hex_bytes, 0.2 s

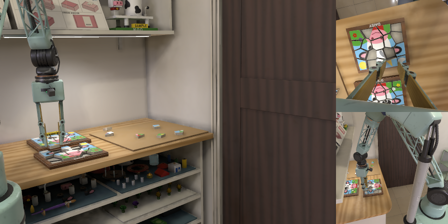R -484 357 1379, 0 100 1, -94 1 -33, 45. Base. Camera 425, -1 18 98, 100 3 0

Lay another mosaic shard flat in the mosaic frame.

800800800800800800CC8800800800
